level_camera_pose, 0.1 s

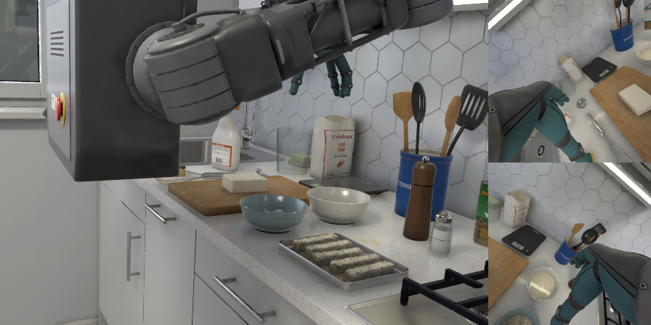R 160 56 1112, 0 100 0, 89 0 45, 96, tips 15 -12 123, 21 106 124, 4 106 125, -13 107 122. L -130 92 1463, 0 100 0, -89 0 -45, 96, tips 15 12 123, 21 -106 124, 4 -106 125, -13 -107 122. Base. Camera 1269, 1 20 98, 100 -6 0
R540514528500600500589500545096t500500500i500500500m500500500r500500500 L467523616500600500411500455096t500500500i500500500m500500500r500500500 B500500500

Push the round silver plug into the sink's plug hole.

Lt500499500i500501500m500501500r500501500
